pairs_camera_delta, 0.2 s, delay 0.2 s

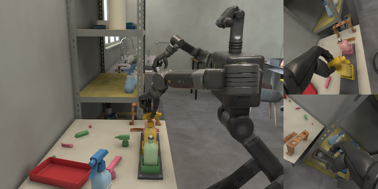R 123 -153 1564, -1 97 26, -100 -2 3, 31, tips 15 24 124, 24 69 126, 6 70 125, -10 40 66, -21 39 59. L 40 90 1075, -5 95 32, 49 30 -82, 18, tips 14 -29 124, 23 -62 126, 5 -63 125, -10 -43 56, -22 -42 51. Base. Camera 564, 0 -97 -26

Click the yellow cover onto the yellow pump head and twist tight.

R: position x=-1 y=+0 z=+0 rotation rx=+0.0 ry=+0.0 rz=-0.1 grip=+1 thumb thumb_x=+0 thumb_y=+0 thumb_z=+0 index index_x=+0 index_y=+0 index_z=+0 middle middle_x=+0 middle_y=+0 middle_z=+0 ring ring_x=+0 ring_y=+0 ring_z=+0 little little_x=+0 little_y=+0 little_z=+0 | L: position x=+1 y=+16 z=+4 rotation rx=-0.2 ry=+0.2 rz=-0.6 grip=-15 thumb thumb_x=+6 thumb_y=-39 thumb_z=-19 index index_x=-3 index_y=+22 index_z=-9 middle middle_x=+0 middle_y=+19 middle_z=-9 ring ring_x=+0 ring_y=+1 ring_z=+0 little little_x=+1 little_y=+0 little_z=+0 | base forward=+0 left=+0 turn_left=+0.0
